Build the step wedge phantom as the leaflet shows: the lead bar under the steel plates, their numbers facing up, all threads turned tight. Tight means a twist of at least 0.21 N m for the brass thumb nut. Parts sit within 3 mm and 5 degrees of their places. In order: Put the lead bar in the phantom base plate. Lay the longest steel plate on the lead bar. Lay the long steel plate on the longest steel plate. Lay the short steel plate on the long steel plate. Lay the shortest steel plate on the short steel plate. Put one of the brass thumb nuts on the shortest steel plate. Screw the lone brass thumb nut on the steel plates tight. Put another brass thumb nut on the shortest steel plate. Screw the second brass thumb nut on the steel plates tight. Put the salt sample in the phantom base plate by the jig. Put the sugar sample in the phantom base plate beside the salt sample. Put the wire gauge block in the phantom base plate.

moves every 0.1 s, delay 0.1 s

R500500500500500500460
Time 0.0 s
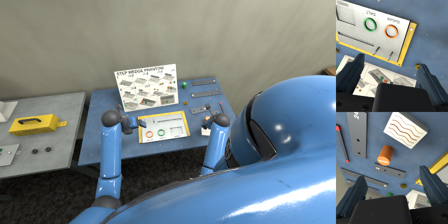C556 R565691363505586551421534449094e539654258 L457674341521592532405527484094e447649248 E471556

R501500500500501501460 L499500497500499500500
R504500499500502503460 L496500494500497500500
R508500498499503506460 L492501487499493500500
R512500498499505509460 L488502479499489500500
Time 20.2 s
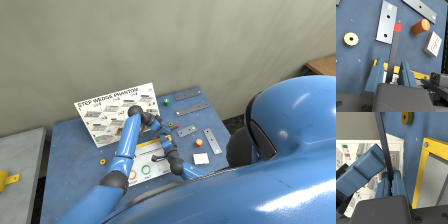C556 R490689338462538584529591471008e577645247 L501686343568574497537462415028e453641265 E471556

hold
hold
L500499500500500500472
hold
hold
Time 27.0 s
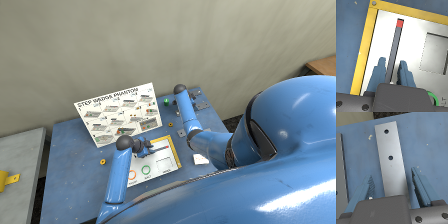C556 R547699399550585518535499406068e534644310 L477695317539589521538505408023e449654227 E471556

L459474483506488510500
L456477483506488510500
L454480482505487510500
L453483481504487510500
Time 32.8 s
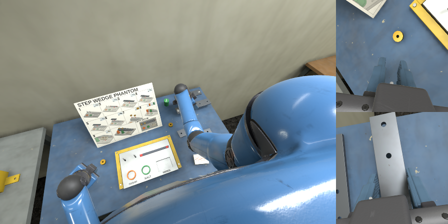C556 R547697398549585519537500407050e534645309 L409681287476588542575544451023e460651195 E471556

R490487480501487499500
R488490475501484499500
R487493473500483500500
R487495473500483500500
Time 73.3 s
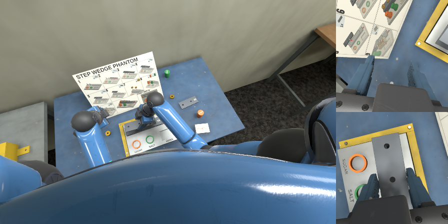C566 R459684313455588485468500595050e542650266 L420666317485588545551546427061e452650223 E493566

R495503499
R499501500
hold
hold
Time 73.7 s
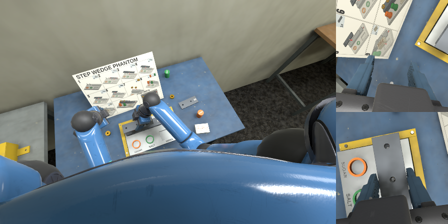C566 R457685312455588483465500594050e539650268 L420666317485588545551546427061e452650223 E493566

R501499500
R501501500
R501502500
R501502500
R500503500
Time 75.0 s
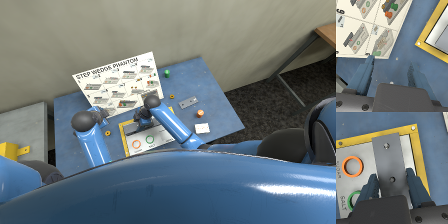C566 R457691312455588483465500594050e540650267 L420666317485588545551546427061e452650223 E493566

R501503500
R500503500
R500504500
R500504500
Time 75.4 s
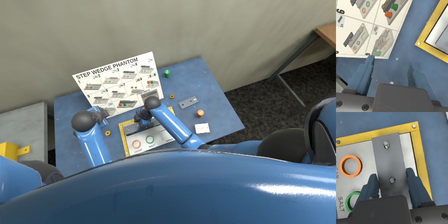C566 R457693312455588483465500594050e540650267 L420666317485588545551546427061e452650223 E493566

R501503499
R501503499
R500503500
R500502500
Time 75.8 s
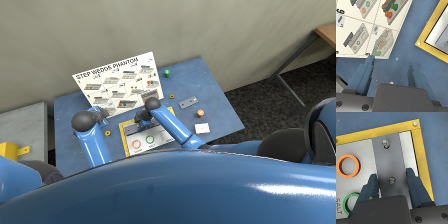C566 R457696312455588483465500594050e540650267 L420666317485588545551546427061e452650223 E493566

hold
hold
R500498500
hold
hold
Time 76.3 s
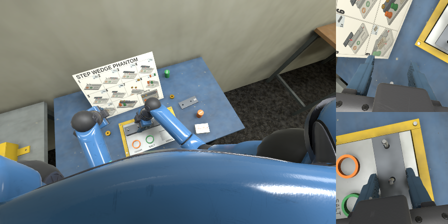C566 R457696313455588483465500594050e540650267 L420666317485588545551546427061e452650223 E493566

hold
R500500500500500500511
hold
hold
hold
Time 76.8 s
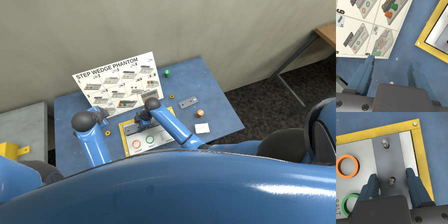C566 R456696313455588483465500594050e540650267 L420666317485588545551546427061e452650224 E493566

hold
hold
R501498500 L502500500500500500507
R502494500 L508502502500501499500
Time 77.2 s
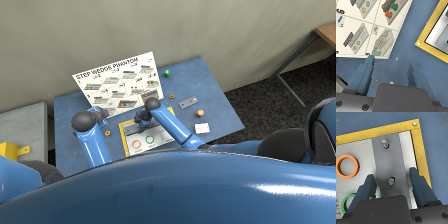C566 R457696313455588483465500594061e540650267 L420666317485588545551546427061e452650223 E493566

R508489501501502499500 L517505506499501498500
R522485505504506498500 L530508511498501496500
R534482508507510496500 L541510515498502494500
R542481510508513496500 L547512517498503492500
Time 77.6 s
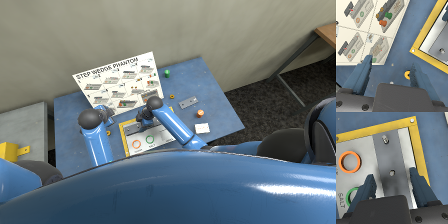C566 R462691314456589488469498595061e543651265 L428668320488589544552543426068e450650224 E493566

R546482511508514496500 L550513517497504492500
R548483511508514495500 L551513518497504492500
R548483511508514495500 L551513518498503492500
R548484511507514496500 L550513518498503492500
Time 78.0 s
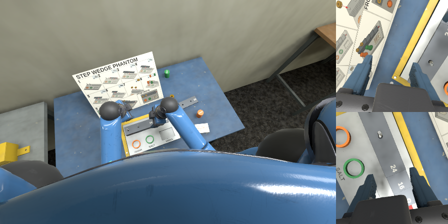C566 R481683319461592508489487599061e552652255 L449674328500591540552534422068e446651231 E493566

R549486511507514496500 L550513518497504491500
R550487511507514495500 L551513518497504491500
R550487511506514496500 L551513518498503492500
R550487511505514496500 L550513518498503492500
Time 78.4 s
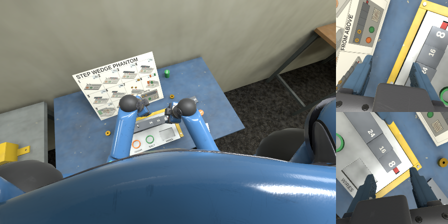C566 R503676324470592525509477597061e559651245 L472680337513592536552525418068e447652242 E493566

R551488511505514496500 L550512518498503491500
R551490511505514496500 L550512518498503491500
R552491511504515495500 L551512518498504491500
R552491510504515496500 L551512518498504491500
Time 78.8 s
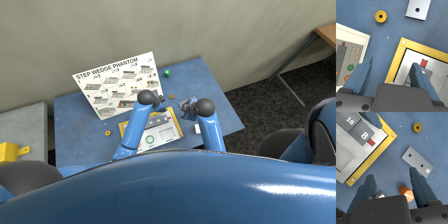C566 R525671328482591537528469591061e559650237 L494686345526591533551516415068e451651253 E493566

R551491510504514496500 L550512519498503492500
R548492509504513496500 L550512519499503492500
R542494508504511496500 L548511518499503492500
R531496506503509497500 L544510516498503492500
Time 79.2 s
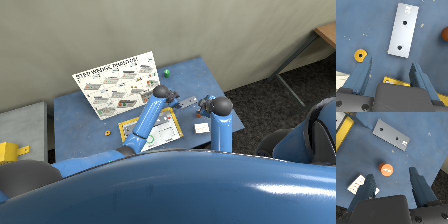C566 R548667333495589545545462581061e554650235 L517692353538588528548508412068e459647265 E493566

R521497504501506498500 L537508514499502493500
R514498503501504498500 L527506510500501495500
R509499502 L516504507500501497500
L508502504500501498500
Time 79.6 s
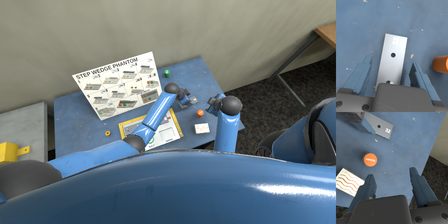C566 R558666335502588548551458575061e552650235 L533696359547585525545501411068e466643275 E493566

L504500501
hold
R500500500500501500500
hold
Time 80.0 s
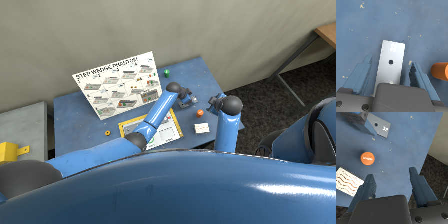C566 R559666335503588548551458575061e552650236 L536696360549584525544501410068e467642277 E493566

hold
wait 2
L499500501
hold
L500500500
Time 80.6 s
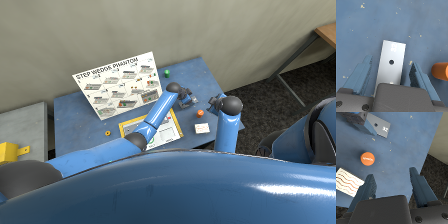C566 R559666335503588548552458574061e552650236 L536696360549584525544501410068e467642277 E493566

hold
hold
L500506499
L500512499499500499500
L501515499
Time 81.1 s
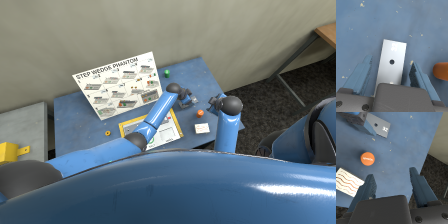C566 R559666335503588548552458574061e552650236 L536698360549584525544500410068e467642277 E493566

L501515499
L500510499
L500504500
L500502500
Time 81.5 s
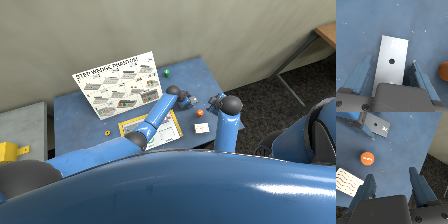C566 R559666335503588548552458574061e552650236 L536704360550583524544499410068e468641277 E493566

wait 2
L500499500500500500460
L500499500500500500460
L500500500500500500460
hold
L500500500500500500460
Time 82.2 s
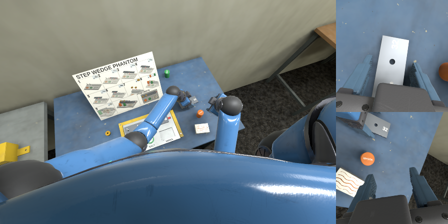C566 R559666335503588548552458574061e552650236 L536704360550583524544499410064e468641278 E493566

L500499500500500500460
L499499500500500500490
L500496499500500500490
L500491499500500500490
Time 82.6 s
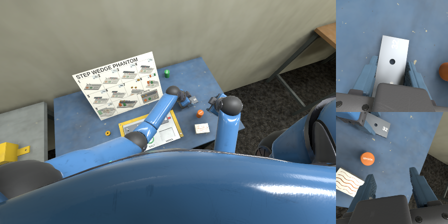C566 R559666335503588548552458574061e552650236 L536704360550584524544499410049e468641278 E493566

R500499499 L500484500
L500481500
L500483500
L500488500
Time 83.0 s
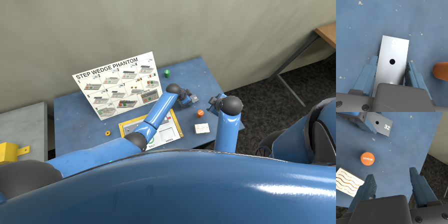C566 R559666335503588548552458574061e552650236 L536698360549584524544499410049e467641277 E493566

L500493500
L500495500
hold
hold
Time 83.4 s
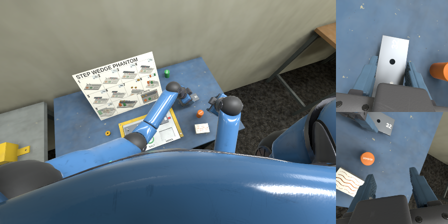C566 R559666335503588548552458574061e552650236 L536695360550584524544499410049e467642277 E493566

hold
L495497496
L488496493
L478494488
L469492482500501500500
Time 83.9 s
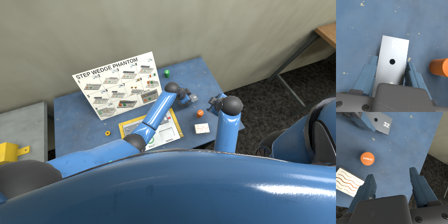C566 R559666335503588548552458574061e551650235 L534695358549584524544499410049e465643274 E493566

L463491478500502500500
L459490476
L457490475500501500500
L458490475500502500500
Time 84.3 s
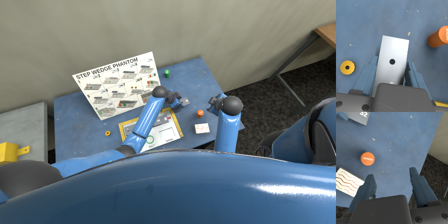C566 R559666335503588548552458574061e552650236 L518691349550584523543499410049e456648263 E493566

L458490475500502500500
L458490475500502500500
L458490475
L457490475500501500500
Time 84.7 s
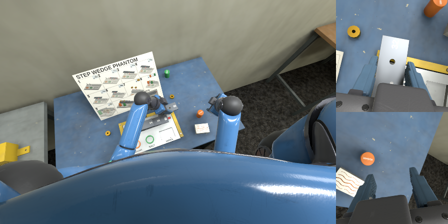C566 R559666335503588548552458574061e552650236 L499687338551583522540500408049e449651249 E493566

L457490475500502500500
L458490475500502500500
L458491476
L459492476500501500500
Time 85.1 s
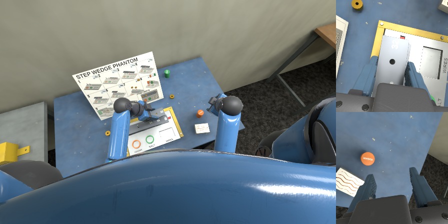C566 R559666335503588548552458574061e552650236 L480682327551583521538500408049e446652236 E493566

L462494478500502500500
L465497480
L470501482500501500500
L476506485
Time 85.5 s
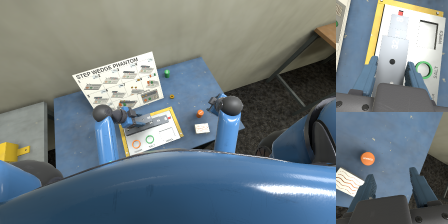C566 R559666335503588548552458574061e552650236 L463680317552583520536500407049e449651229 E493566

L485509491
L493510496
L498507499500501501500
L499503500
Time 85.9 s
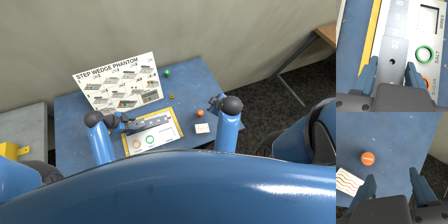C566 R559666335503588548552458574061e552650236 L456684312552583520536500407049e451651226 E493566

L500500500500500500500
hold
hold
hold
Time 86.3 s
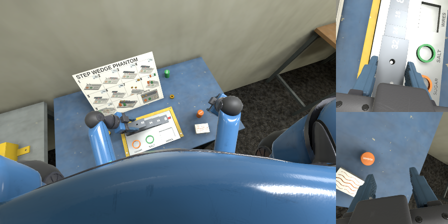C566 R559666335503588548552458574061e552650236 L456685312552583520535500406049e451651226 E493566

L499500500
L499502500
L500503500
L500504499
L500504499
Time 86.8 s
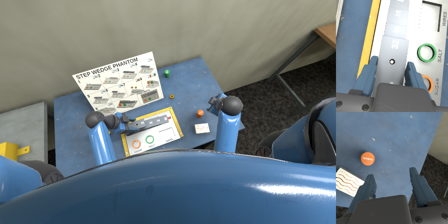C566 R559666335503588548552458574061e552650236 L456686312552583520535500406049e451651226 E493566

L500504500
L500504500
L500504500
L500504499
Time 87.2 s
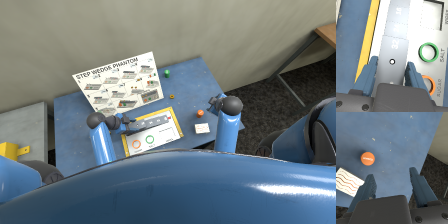C566 R559666335503588548552458574061e552650236 L456688312552583520535500406049e451650226 E493566

L500504499
L499504500
L499504500
L500504500
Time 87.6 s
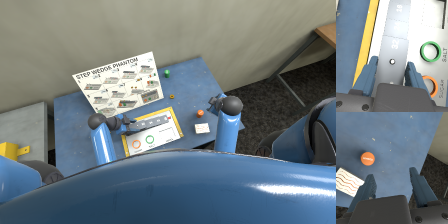C566 R559666335503588548552458574061e552650236 L456691312552583520535500406049e451650226 E493566

L500505499
L500504499
L500502500
L500501500
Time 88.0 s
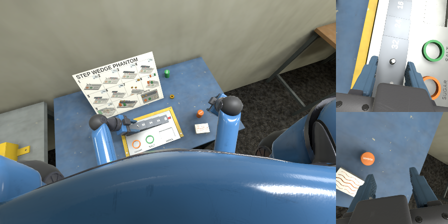C566 R559666335503588548552458574061e552650236 L456693312552583520535500406049e452650225 E493566

hold
hold
L500499500
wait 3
L500500500500500500511
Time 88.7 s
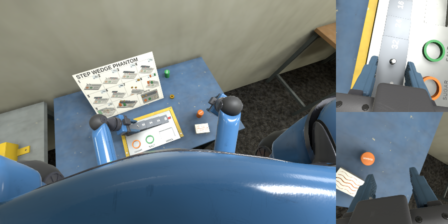C566 R559666335503588548552458574061e552650236 L456694312552583520535500406049e451650225 E493566

hold
hold
hold
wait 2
R498501501500499500486 L500498499
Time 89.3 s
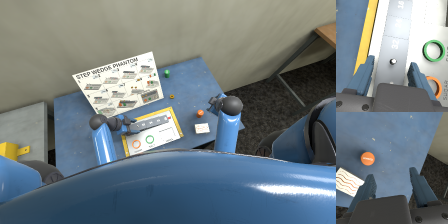C566 R559666335503588548552458574061e552650236 L456694312552583519535500406060e451650226 E493566

R494503504498498499500 L499494499500500501500
R488507508496497498500 L497490498501500503500
R478513514494495498500 L492488496504499508500
R471518520492492498500 L488488495506499512500
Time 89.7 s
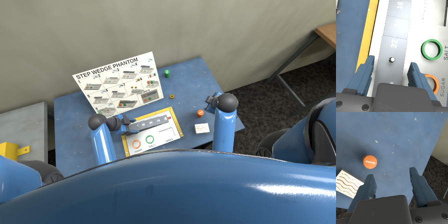C566 R555668338503590544548460578058e553650239 L455691312548585521536503407060e452650225 E493566

R466521523490491497500 L486488494508499515500
R463522524490490497500 L485489493508499516500
R462522524490490498500 L484489492508499516500
R463522524489490498500 L484489492508499516500
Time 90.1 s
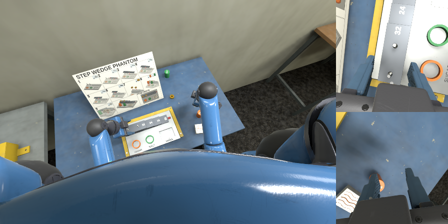C566 R539678348503595531534470589047e553652255 L448685309528591532534521409060e453648216 E493566

R463522524489489499500 L484489492508499516500
R463521524490489500500 L485489493507499515500
R463521524490489500500 L486490494506499514500
R464521523490490500500 L489492495506499511500
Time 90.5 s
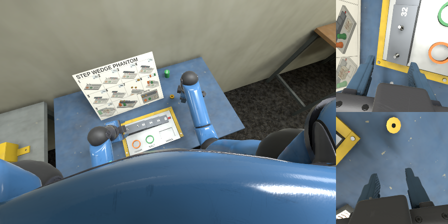C566 R523688359501599515519485597047e547649274 L441680305505591542528539412060e454644205 E493566

R468518521492491500500 L492494496504499508500
R474514518493492500500 L495496497502499505500
R481510513495494501500 L498498499501500503500
R488507508497497501500 L499499499
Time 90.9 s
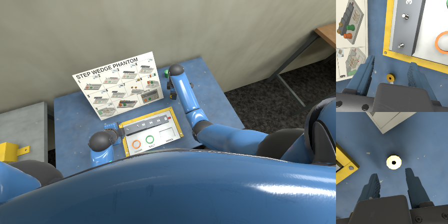C566 R509696367501600502505498600047e539643291 L438678304495588547524546415060e452641199 E493566

R494504504499498501500
R498501501
hold
R500500500
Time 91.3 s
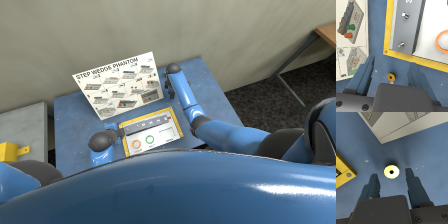C566 R507698369500600500503500600047e537641295 L438678303494588547524547415060e452641198 E493566

hold
hold
hold
R500506500
R500512499
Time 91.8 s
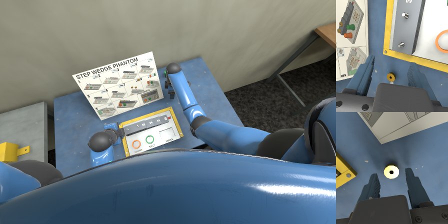C566 R507698369500600500503500600047e537641295 L438678303494588547524547415060e452641198 E493566

R500515499500501499500
R500515499
R500510500500500500500
R500505500
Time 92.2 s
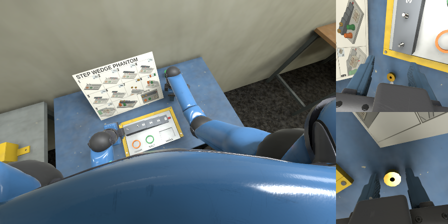C566 R507705369501600500504500600047e536641295 L438678304494588547524547415060e452641198 E493566

hold
hold
R500500500500500500460
R500500500500500500460
R500500500500500500460
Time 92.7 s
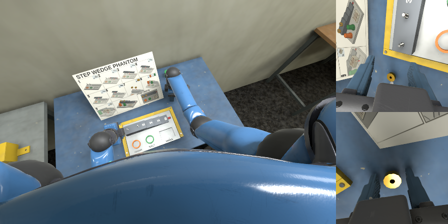C566 R507705369501600500503500600047e536640295 L438678304494588547524547415060e452641198 E493566

R500500500500500500461
hold
hold
R500499500
R500496500
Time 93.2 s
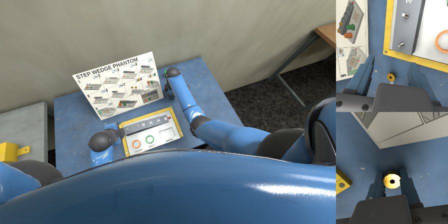C566 R507705369501600500503500600029e536640295 L438678304494588547524547415060e452641198 E493566

R500491500
R500486500
R500483500
R500485499
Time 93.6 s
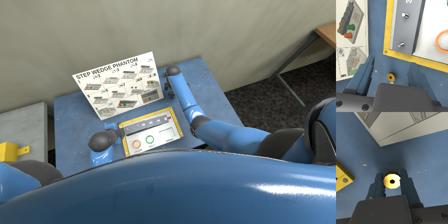C566 R507701369500600500503500600029e537641295 L438678303494588547524547415060e452641198 E493566

R500489499
R500494500
R500497501
hold
